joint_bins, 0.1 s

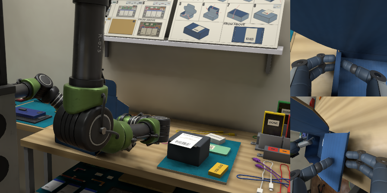R joints 0 -13 92 86 -87 58, 404 -10 872, 26 71 -66, 27 -71 -66, 27, tips 0 -22 125, 12 24 129, -12 22 128. L joints 13 -22 111 46 -70 56, 442 222 857, 58 8 -81, 6 -100 -5, 10, tips 0 14 129, 12 -15 130, -12 -13 131. Torso joints 705. Base. Camera -442 -691 1308, 81 53 -24, 56 -83 5

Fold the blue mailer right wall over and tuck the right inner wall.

123 126 133 125 135 128 78 128 127 129 128 129 128 128 128 128 128 128 127 128 128 127 7 128 127 129 128 129 129 128 125 127 128 128 128 128
